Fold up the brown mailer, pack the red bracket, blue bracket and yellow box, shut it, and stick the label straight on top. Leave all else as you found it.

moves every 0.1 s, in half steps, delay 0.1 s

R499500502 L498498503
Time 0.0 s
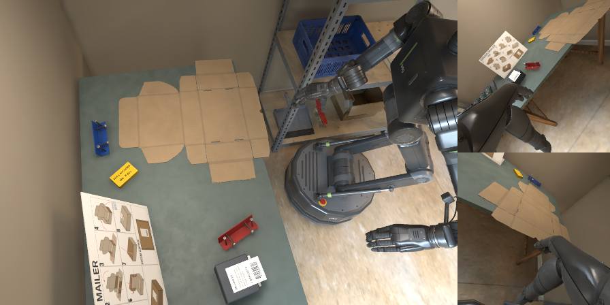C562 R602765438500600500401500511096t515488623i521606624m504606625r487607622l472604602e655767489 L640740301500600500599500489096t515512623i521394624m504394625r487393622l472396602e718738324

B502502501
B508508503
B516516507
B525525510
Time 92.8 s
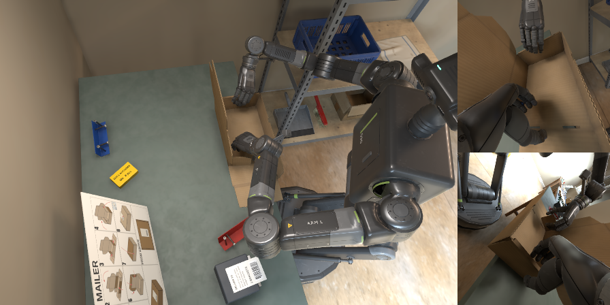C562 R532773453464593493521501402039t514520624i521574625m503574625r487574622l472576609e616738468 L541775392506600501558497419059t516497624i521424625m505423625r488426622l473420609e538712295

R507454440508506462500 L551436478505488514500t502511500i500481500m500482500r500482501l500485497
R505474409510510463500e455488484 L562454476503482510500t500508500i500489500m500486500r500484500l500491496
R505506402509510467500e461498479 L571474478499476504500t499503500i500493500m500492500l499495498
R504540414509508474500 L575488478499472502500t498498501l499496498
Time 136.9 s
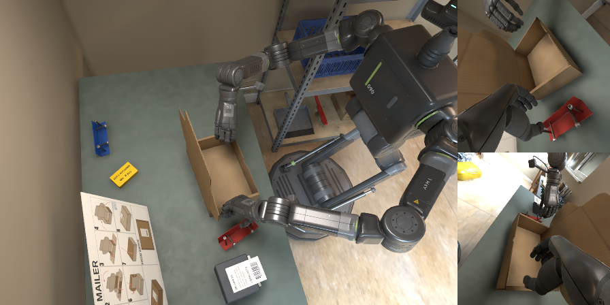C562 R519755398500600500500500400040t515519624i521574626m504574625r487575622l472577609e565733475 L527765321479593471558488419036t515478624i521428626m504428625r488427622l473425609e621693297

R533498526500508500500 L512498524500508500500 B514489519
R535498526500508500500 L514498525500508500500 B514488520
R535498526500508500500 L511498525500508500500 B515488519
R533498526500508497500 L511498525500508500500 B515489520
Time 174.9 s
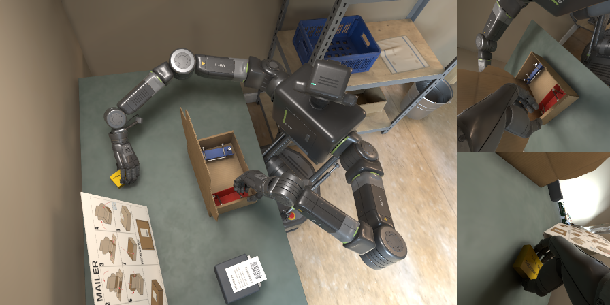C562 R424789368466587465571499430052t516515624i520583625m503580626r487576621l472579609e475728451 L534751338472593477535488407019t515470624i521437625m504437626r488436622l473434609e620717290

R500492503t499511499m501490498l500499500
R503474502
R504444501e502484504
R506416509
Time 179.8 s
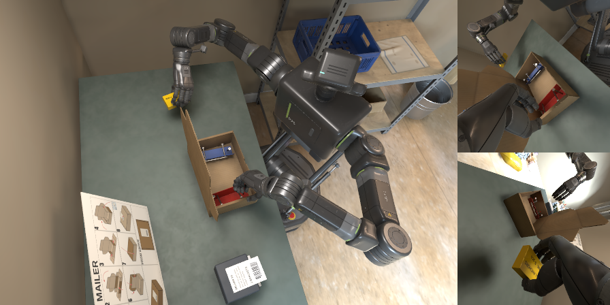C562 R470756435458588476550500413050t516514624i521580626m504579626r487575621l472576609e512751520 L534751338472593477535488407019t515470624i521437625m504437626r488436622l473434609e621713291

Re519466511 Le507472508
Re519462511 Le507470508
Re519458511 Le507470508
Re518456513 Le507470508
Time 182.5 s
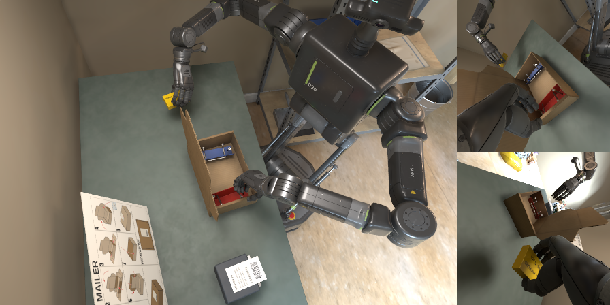C562 R470756435458588476550500413050t516514624i521580626m504579626r487575621l472576609e522715526 L534751338472593477535488407019t515470624i521437625m504437626r488436622l473434609e624688298

R495496494 L500498497500498500500 B498504496
R493496492 L498498496 B498505495
R489496492500498500500 L495498496500498500500 B497506495
R486496492 L497498498500498500500 B496506493
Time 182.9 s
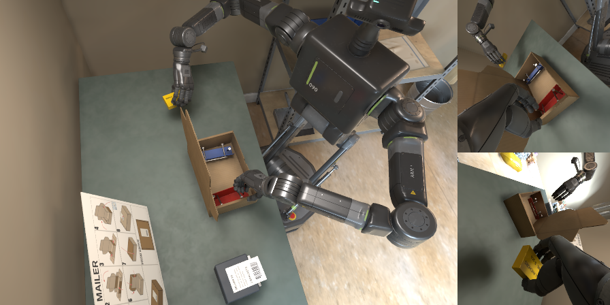C562 R470756435458588476550500413050t516514624i521580626m504579626r487575621l472576609e523714526 L534751338472593477535488407019t515470624i521437625m504437626r488436622l473434609e624688297

R483496490500496500500 L494498498500496500500 B495507492
R483498490499496502500 L494498498 B495508491
R479496487499496502500 L494496495500496500500 B495509491
R478496486500496500500e472478484 L494498495500496500500 B495510490
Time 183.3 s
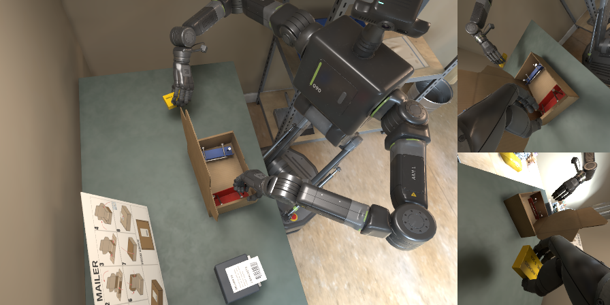C562 R470756435458588476550500413050t516514624i521580626m504579626r487575621l472576609e524711525 L534751339472593477535488407019t515470624i521437625m504437626r488436622l473434609e623688296

R475496487500496500500e473478485 L494498495500494500500 B495511489
R475496487500494500500 L492498497502494501500 B494511488
R473498485 L491498496500494500500 B493512487
R472496484499494502500 L490498497499494502500 B493512487
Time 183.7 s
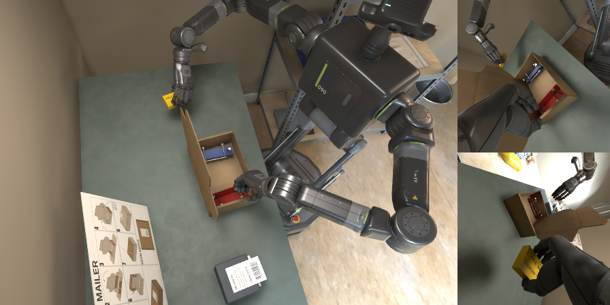C562 R470756435458588476550500413050t516514624i521580626m504579626r487575621l472576609e527708523 L534751338473593477535488407019t515470624i521437625m504437626r488436622l473434609e622688294

R472496484 L490498497499494502500 B493512487
R471496482502494501500 L489498495 B493513487
R471498482502494501500 L489498495500496500500 B493513486
R471496482500494500500 L491498496500494500500 B493513486
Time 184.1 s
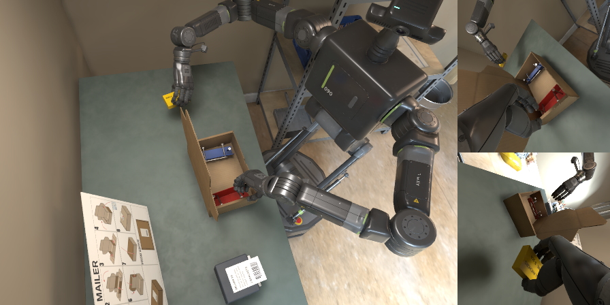C562 R470756435458587476549500413050t516514624i521580626m504579626r487575621l472576609e532715518 L534751339472593477535488407019t515470624i521437625m504437626r488436622l473434609e621688292

R470496483500494500500 L491498496500492500500 B493513486
R469496485500494500500 L490498497500494500500 B493513486
R470496483500494500500 L491498496500494500500 B493513486
R472496484500496500500 L491498496 B493513487
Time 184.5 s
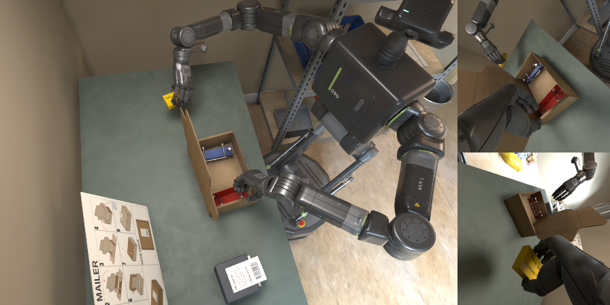C562 R470756435458588476550500413050t516514624i521580626m504579626r487575621l472576609e537720511 L534751339472593477535488407019t515470624i521437625m504437626r488436622l473434609e620687290

R475498484502496501500 L491498496500494500500 B493513487
R475496484500494503500 L491498496502494501500 B493512487
R475496484 L491498496500494503500 B493511488
R475496487500496500500 L492498497499496502500 B494511489
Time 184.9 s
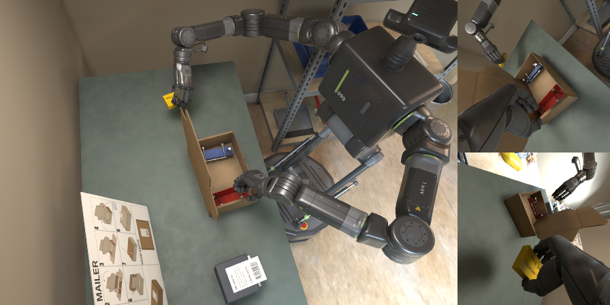C562 R470756435458588476550500413050t516514624i521580626m504579626r487575621l472576609e541723504 L534751338473593477535488407019t515470624i521437625m504437626r488436622l473434609e619687288

R478496486500496500500 L492496497500496500500 B495511489
R477496488500496500500 L494498495500496500500 B495510489
R479496487500496500500 L494498495500496500500 B495509490
R483496490500496500500 L497498498500496500500 B495508492
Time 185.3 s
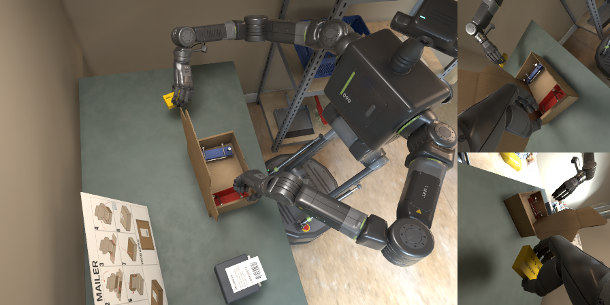C562 R470756435458588476549500413050t516514624i521580626m504579626r487575621l472576609e544724498 L534751338472593477535488407019t515470624i521437625m504437626r488436622l473434609e618687287

R486496492 L496496499 B496507492
R489496492502498501500 L497498498500498500500 B496506493
R490496493502498501500 L497498498500498500500 B497505494
R492498494 L498498499 B497505496
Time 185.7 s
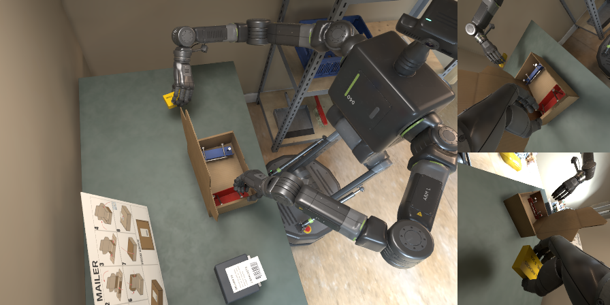C562 R470756435458588476549500413050t516514624i521580626m504579626r487575621l472576609e546724494 L534751339472593477534488407019t515470624i521437625m504437626r488436622l473434609e618687286

R494496495499498502500 L500498497 B498503497
B499502498
R500494497 L501498498499498502500
hold
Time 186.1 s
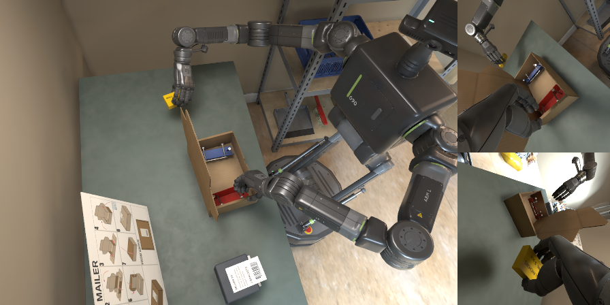C562 R470756435458587476550500413050t516514624i521580626m504579626r487575621l472576609e547724492 L534751338472593478534488407019t515470624i521437625m504437626r488436622l473434609e618688285

hold
hold
R504496501500500500500
hold
hold
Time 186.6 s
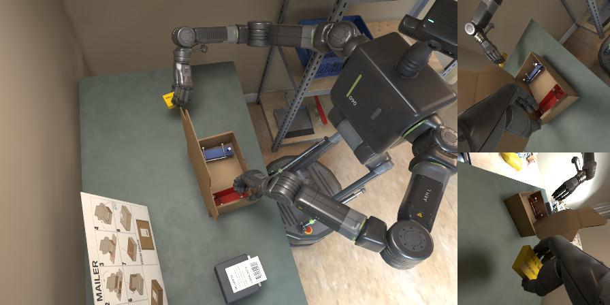C562 R470756435458587476550500413050t516514624i521580626m504579626r487575621l472576609e546723492 L534751338472593477535487407019t515470624i521437625m504437626r488436622l473434609e618687285

L503498500
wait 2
R542498491500506500500 L515458496506488505500t500501500i500499500m500499500l500499500
R579498481500514500500 L528416493516474509500
R608498475500518500500 L539386491521466513500
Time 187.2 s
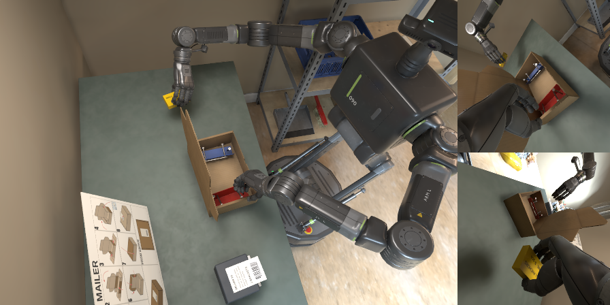C562 R472756435458587476548500413050t516514624i521580626m504579626r487575621l472576609e548724493 L535750338472593477537489408019t515470624i521436625m504436626r488436622l473434609e619687285

R608496470500518500500 L540388492522466511500e565456473
R602500458500514500500 L538390493520466510500e560454479
R593502444500512500500 L532392491520464510500e560456482
R573502427498508499500 L528400493520466510500
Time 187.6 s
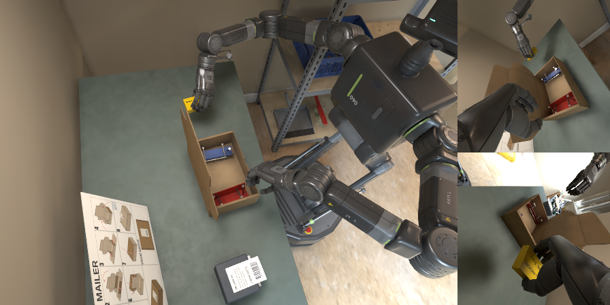C562 R492756430455587482538501407050t516514624i521580626m504579626r487575621l472576609e560724508 L542728337469593483557505418020t515471624i521436625m504436626r488436622l473433609e632678279

R557500415498506499500 L522400494522466511500
R544502403 L511408498522466511500
R535504399 L498420503520466510500
R530502398 L478436509520466510500
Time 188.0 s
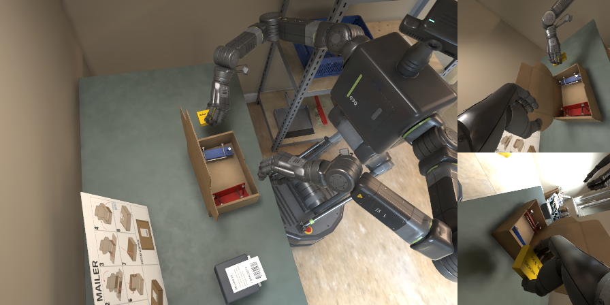C562 R503757417454588484533500406050t516514624i521580626m504579626r487574621l472576609e559728505 L546711337466593488572518433020t515471624i521436625m504436626r488436622l473433609e641672277

R528502397 L461448516519464511500
R529502400 L442466522519464511500e453480520
R530504398 L425476527519466511500
R531504401 L413486531522466511500
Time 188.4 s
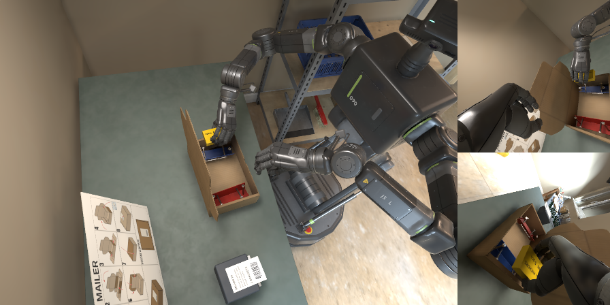C562 R510758395455588484533500406050t516514624i521580626m504579626r487574621l472576609e554736490 L539699339461592492584532457020t515471624i521436625m504436626r488436622l473433609e636669280

R528506404 L405494532522466511500
R521522421 L401496534521466513500
R511540441 L397498536519466511500
R506558468 L397500536519464511500e406518567
